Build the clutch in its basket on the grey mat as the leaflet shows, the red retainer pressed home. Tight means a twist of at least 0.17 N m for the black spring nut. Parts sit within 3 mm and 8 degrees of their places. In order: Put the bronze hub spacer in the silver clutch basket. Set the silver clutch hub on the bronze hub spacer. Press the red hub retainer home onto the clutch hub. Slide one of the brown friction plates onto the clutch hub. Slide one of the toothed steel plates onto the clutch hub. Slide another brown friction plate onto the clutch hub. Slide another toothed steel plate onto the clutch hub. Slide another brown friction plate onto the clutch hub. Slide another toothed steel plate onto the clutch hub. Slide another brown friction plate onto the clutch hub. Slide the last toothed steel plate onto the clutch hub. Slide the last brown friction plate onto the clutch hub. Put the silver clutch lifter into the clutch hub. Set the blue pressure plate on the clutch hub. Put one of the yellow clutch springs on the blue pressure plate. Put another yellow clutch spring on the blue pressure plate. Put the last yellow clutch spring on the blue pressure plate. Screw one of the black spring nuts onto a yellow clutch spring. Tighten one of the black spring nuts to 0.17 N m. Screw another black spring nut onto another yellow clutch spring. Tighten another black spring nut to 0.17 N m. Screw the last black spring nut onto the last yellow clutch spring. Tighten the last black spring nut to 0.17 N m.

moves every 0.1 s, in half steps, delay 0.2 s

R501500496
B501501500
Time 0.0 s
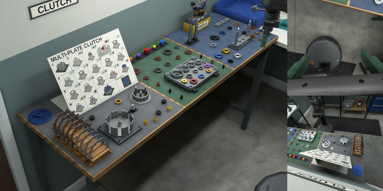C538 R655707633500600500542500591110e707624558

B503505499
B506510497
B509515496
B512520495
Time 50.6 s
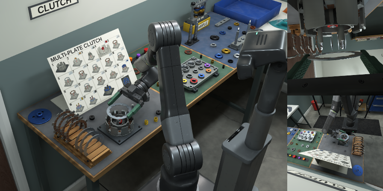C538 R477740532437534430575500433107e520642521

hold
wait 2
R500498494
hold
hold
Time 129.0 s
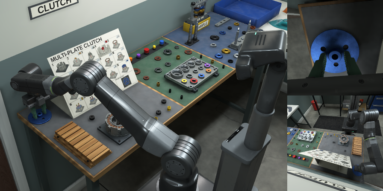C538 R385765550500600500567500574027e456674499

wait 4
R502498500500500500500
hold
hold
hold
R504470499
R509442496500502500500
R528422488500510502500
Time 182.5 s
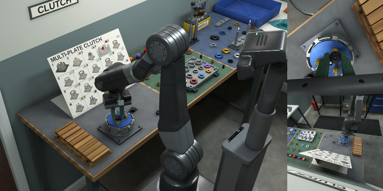C538 R477746526500600500401500489022e520624474

R500500500500618500500
R500500498500618500500
R500500498500618500500
R500500500500618500500
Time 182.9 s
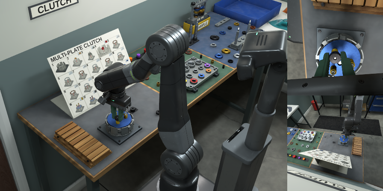C538 R477746526500600500429500571022e520624474

R500500500500618500500
R500500498500616500500
R500500498500616500500
R500500500500618500500
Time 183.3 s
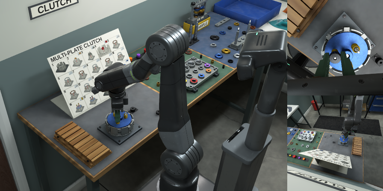C538 R477746526500600500512500599022e520624474

R500500500500618500500
R500500500500618500500
R500500500500618500500
R500500498500616500500
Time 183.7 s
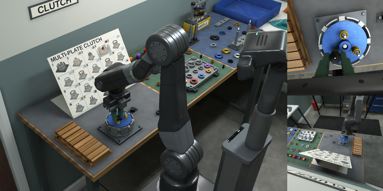C538 R477746526500600500585500552022e520624474

R500500498500616500500
R500500500500618500500
R500500500500618500500
R500500498500618500500
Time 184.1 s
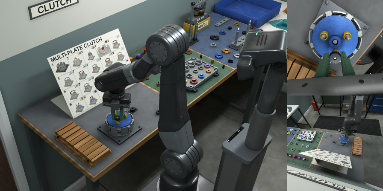C538 R477746526500600500594500466022e520624474

R502500499500618500500
R502500499500616500500
R500500498500616500500
R500500498500618500500
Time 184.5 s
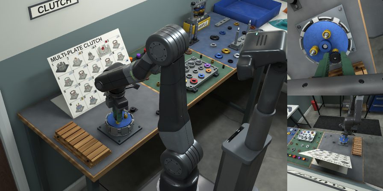C538 R477746526500600500532500405022e520624474

R500500498500610500510
R500500498500568500508
R500500498500524500500
hold
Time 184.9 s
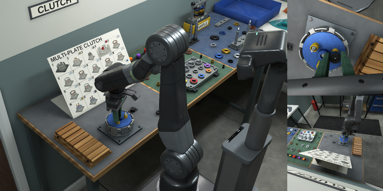C538 R477746526500600500460500408029e520624474

R502498500500492500500
R502498500500450500500
R500498500500404500500
R500500500500386500500
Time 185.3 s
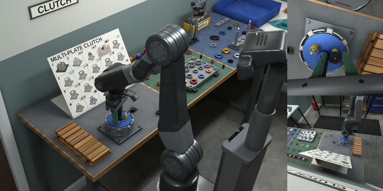C538 R477746526500600500474500403030e520624474

R500500500500384500500
R502500499500382500500
R502500499500382500500
R500498500500384500500
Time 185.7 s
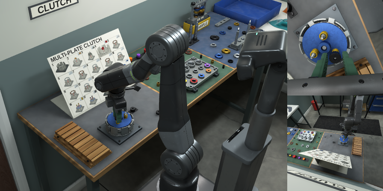C538 R477746526500600500558500419030e520624474

R500498500500384500500
R500500500500382500500
R502500499500382500500
R500500498500382500500
